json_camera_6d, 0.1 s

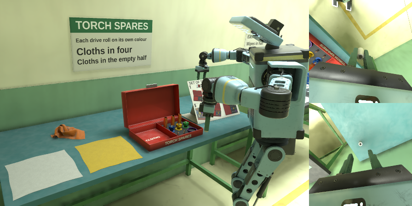R 401 -199 2122, -5 94 33, -94 7 -34, 45. L 250 116 1175, -4 95 32, -25 30 -92, 18. Base. Camera 665, 4 -95 -32
{"right": {"position": [0.401, -0.199, 2.122], "rotation": [0.345, 0.328, -0.879, -0.937, 0.068, -0.342], "gripper": 0.045}, "left": {"position": [0.250, 0.116, 1.175], "rotation": [0.966, 0.121, -0.228, -0.254, 0.296, -0.921], "gripper": 0.018}, "base": [0.000, 0.000, 0.000]}

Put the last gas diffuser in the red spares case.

{"right": {"position": [0.400, -0.175, 2.135], "rotation": [0.345, 0.328, -0.880, -0.937, 0.068, -0.342], "gripper": 0.045}, "left": {"position": [0.250, 0.116, 1.176], "rotation": [0.966, 0.120, -0.229, -0.255, 0.296, -0.921], "gripper": 0.013}, "base": [0.000, 0.000, 0.000]}
